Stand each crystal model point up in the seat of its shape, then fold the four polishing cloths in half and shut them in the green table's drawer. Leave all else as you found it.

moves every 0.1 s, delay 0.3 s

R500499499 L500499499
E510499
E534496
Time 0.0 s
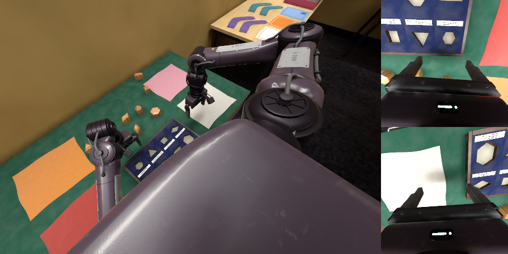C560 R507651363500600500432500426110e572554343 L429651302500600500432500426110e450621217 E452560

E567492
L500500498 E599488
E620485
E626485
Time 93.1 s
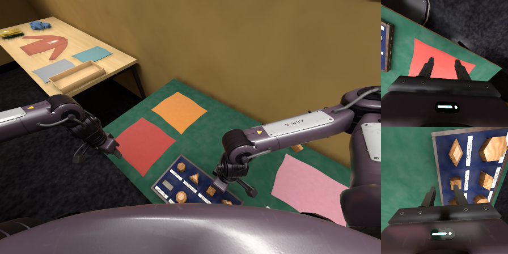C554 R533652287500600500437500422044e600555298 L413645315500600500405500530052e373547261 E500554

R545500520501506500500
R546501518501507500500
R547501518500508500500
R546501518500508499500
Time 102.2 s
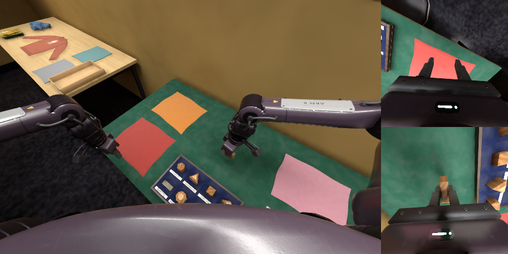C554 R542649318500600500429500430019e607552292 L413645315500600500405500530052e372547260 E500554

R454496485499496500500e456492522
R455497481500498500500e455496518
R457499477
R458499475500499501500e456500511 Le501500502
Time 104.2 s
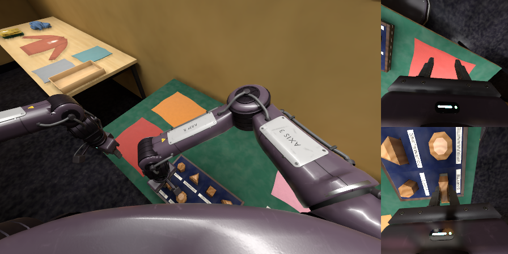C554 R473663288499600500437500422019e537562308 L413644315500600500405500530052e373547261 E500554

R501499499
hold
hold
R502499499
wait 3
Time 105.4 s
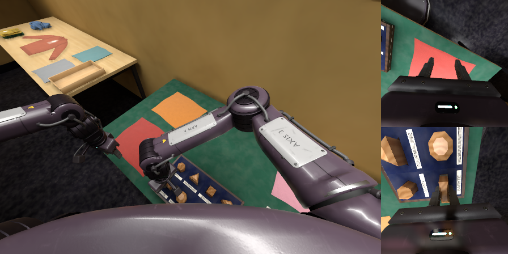C554 R473664288499600500437500422019e537563308 L413644315500600500405500530052e373547261 E500554

R501504499
R501504499
R501504499
R501504498
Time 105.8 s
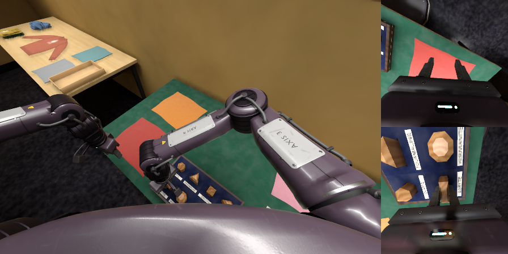C554 R473666288500600500437500422019e536564308 L413644315500600500405500530052e373547261 E500554

R501503498
R501503499
R502503499
R501503499
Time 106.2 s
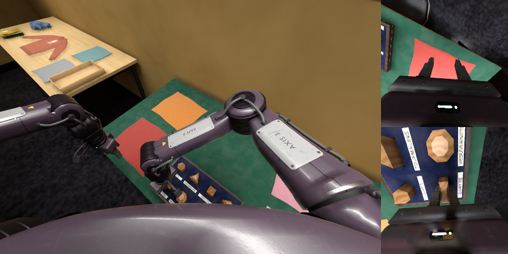C554 R473668288500600500437500422019e536565308 L413645315500600500405500530052e373547261 E500554

R501503499
R501499499
hold
hold
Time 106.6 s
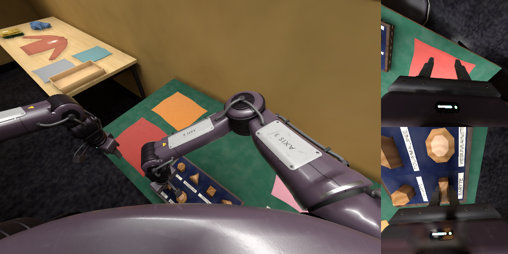C554 R473669288500600500437500422019e536566308 L413644315500600500405500530052e373547261 E500554

hold
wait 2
R501500498500500500513
hold
hold
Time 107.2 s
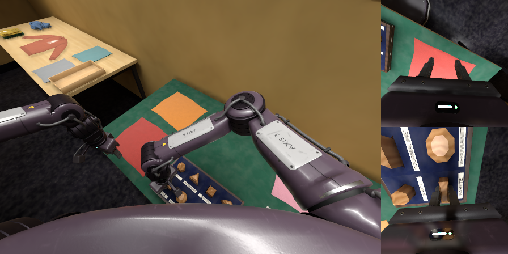C554 R473669288500600500437500422019e536566307 L413644315500600500405500530052e373547261 E500554

hold
hold
hold
R501491500
R501481500
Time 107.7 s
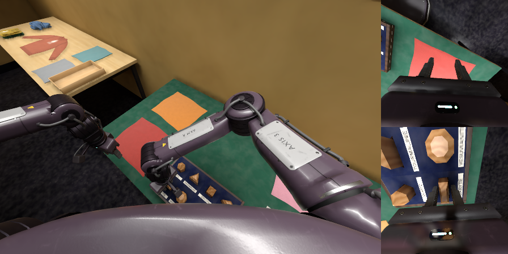C554 R473669288500600500437500422032e536566307 L413644315500600500405500530052e373547261 E500554

R502469500
R503461500
R508460501500499500500e510478505
R515465502500497500500e516471506
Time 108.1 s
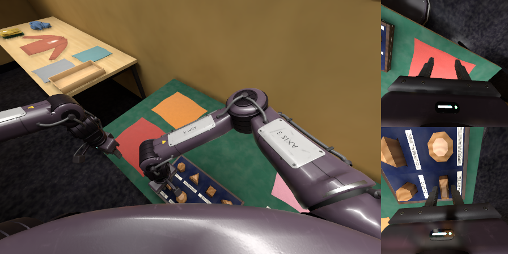C554 R473664288500600500437500422032e536564308 L413645315500600500405500530052e373547261 E500554

R527477505500495500500e525475506
R538488507500494500503e535484505
R546495509500493500500
R549498509500492500504
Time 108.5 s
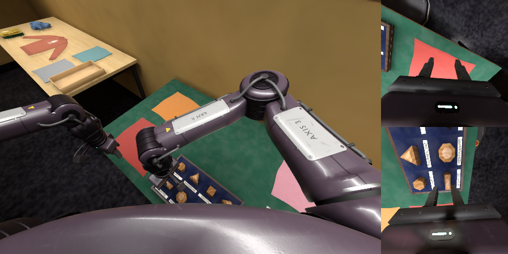C554 R478647289500600500440500420032e542554311 L413645315500600500405500530052e373546261 E500554

R549499509500492500500
R549499509500492500500
R549500509500492499500e548489490
R549499509500492499503
